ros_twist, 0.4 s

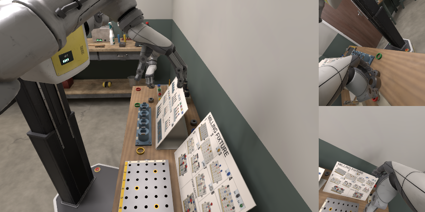R 535 -172 520, 0 0 -100, 100 0 0, 104, tips 9 -10 133, 25 112 135, 7 113 135, -11 113 131. L 292 586 100, 23 -2 -97, 14 99 1, 34, tips 15 -26 134, 25 -77 136, 6 -76 135, -11 -70 131. Base. Camera 647 -632 735, -20 81 -55, 97 24 0

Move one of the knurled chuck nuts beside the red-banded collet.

right_twist: {linear: {x: 0.000, y: 0.001, z: 0.000}, angular: {x: 0.00, y: 0.00, z: 0.00}}
right_gripper: {position: 0.104}
right_thumb: {thumb_x: 0.000, thumb_y: 0.000, thumb_z: 0.000}
right_index: {index_x: 0.000, index_y: 0.000, index_z: 0.000}
right_middle: {middle_x: 0.000, middle_y: 0.000, middle_z: 0.000}
right_ring: {ring_x: 0.000, ring_y: 0.000, ring_z: 0.000}
left_twist: {linear: {x: -0.041, y: 0.000, z: -0.147}, angular: {x: -0.03, y: -0.05, z: -0.03}}
left_gripper: {position: 0.019}
left_thumb: {thumb_x: -0.002, thumb_y: 0.000, thumb_z: 0.000}
left_index: {index_x: 0.000, index_y: 0.000, index_z: 0.000}
left_middle: {middle_x: 0.000, middle_y: 0.000, middle_z: 0.000}
left_ring: {ring_x: 0.000, ring_y: 0.000, ring_z: 0.000}
cmd_vel: {linear: {x: 0.000, y: 0.000}, angular: {z: 0.000}}
